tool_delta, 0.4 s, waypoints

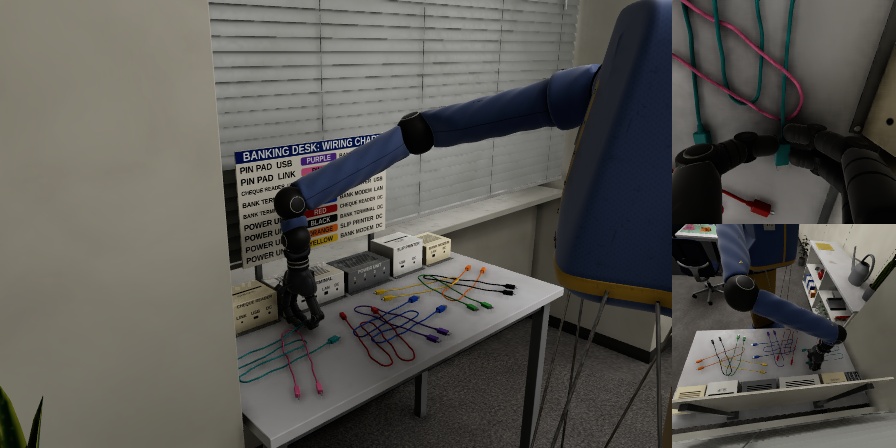R -105 706 1343, 4 100 4, -70 0 72, 7, tips 0 -17 157, 15 8 160, -15 16 160. Camera 721, -1 29 96, 100 2 0

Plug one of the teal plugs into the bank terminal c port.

R492514482500500500493t500509496i500490495m500491496
